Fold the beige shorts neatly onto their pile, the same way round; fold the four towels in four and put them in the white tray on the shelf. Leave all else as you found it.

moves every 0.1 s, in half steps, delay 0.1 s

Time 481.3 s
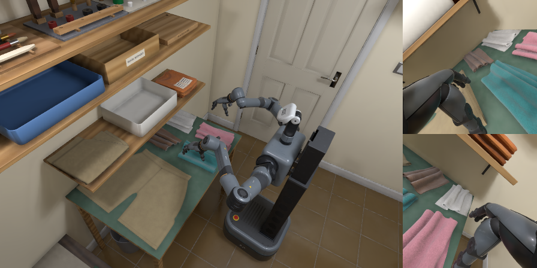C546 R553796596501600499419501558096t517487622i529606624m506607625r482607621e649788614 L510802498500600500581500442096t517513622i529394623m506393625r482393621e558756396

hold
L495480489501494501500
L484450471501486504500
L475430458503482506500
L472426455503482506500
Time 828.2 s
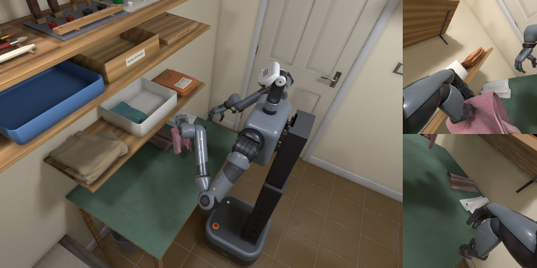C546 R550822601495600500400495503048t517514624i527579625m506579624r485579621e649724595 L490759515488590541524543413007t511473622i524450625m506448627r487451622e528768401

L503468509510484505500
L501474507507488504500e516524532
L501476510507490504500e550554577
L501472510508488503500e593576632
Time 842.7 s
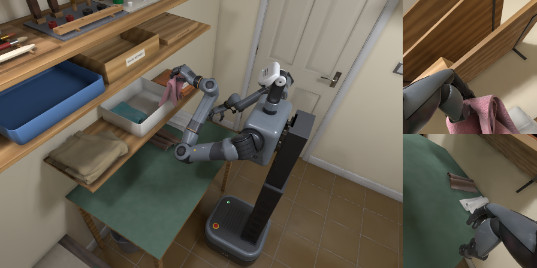C546 R550821601495600500400495503048t517514624i527579625m506579624r485579621e649724595 L479690536429557540550582472005t508471622i524452624m506447628r487449622e497745451

L506534497484500474500
L499542501485498473500
L496550501484498471500
L490550504483500473500
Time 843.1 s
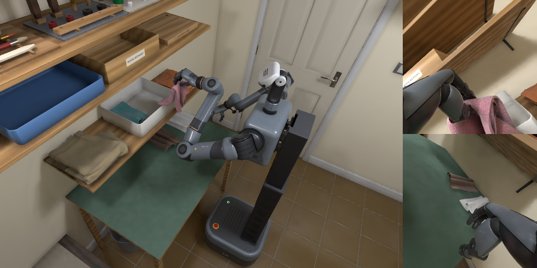C546 R550822601495600500400495503048t517514624i527579625m506579624r485579621e649724595 L483698534441573534563568464005t508472622i524452624m506447627r487450622e499746455

L481546509484500474500
L462544521485500473500
L450540528485500473500e500492514
L464524520491500484500
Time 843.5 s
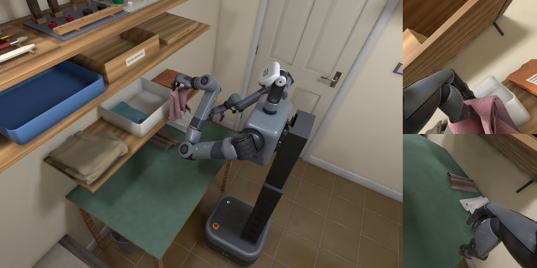C546 R550821601495600500400495503048t517514624i527579625m506579624r485579621e649724595 L479709536457587524576549457005t508472623i523453624m506448627r487451622e502748459

hold
hold
hold
hold
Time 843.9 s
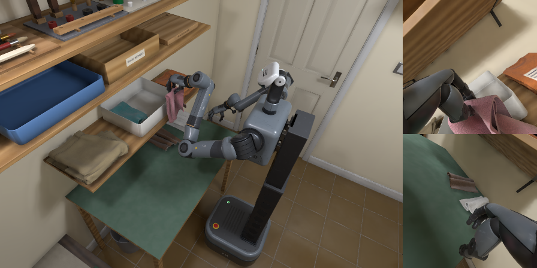C546 R550822601495600500400495503048t517514624i527579625m506579624r485579621e649724595 L475712538464591521579542455005t508473623i523454624m506449626r487451622e501747460

hold
L499502501
hold
hold
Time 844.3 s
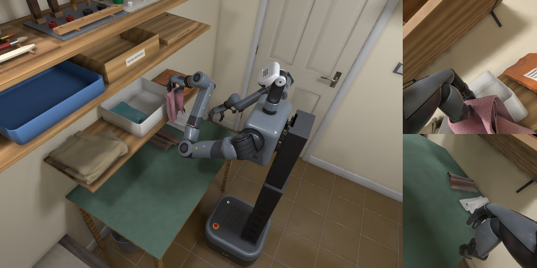C546 R550822601495600500400495503048t517514624i527579625m506579624r485579621e649724595 L475712538463591521579542455005t508473623i523454624m506449626r487451622e501747459

hold
hold
hold
hold
